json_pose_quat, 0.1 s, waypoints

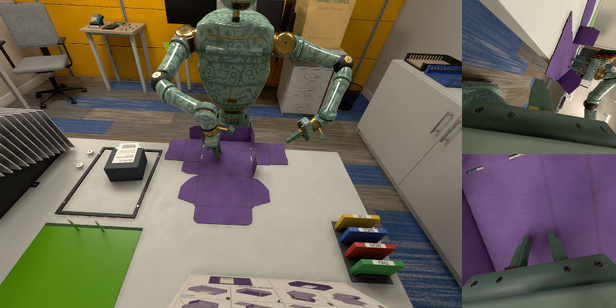R 581 -34 777, 0 22 -97, 100 1 0, 35. L 440 292 770, 33 -80 -50, 19 -47 86, 0. Base. Camera 1256 37 1409, -73 -2 -68, -6 100 4
{"right": {"position": [0.581, -0.034, 0.777], "rotation": [0.078, -0.700, -0.705, -0.081], "gripper": 0.035}, "left": {"position": [0.440, 0.292, 0.770], "rotation": [0.489, 0.850, 0.168, 0.099], "gripper": 0.000}, "base": [0.000, 0.000, 0.000]}

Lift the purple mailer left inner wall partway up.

{"right": {"position": [0.579, -0.035, 0.762], "rotation": [0.077, -0.700, -0.705, -0.079], "gripper": 0.036}, "left": {"position": [0.437, 0.290, 0.755], "rotation": [0.526, 0.822, 0.183, 0.116]}, "base": [0.000, 0.000, 0.001]}
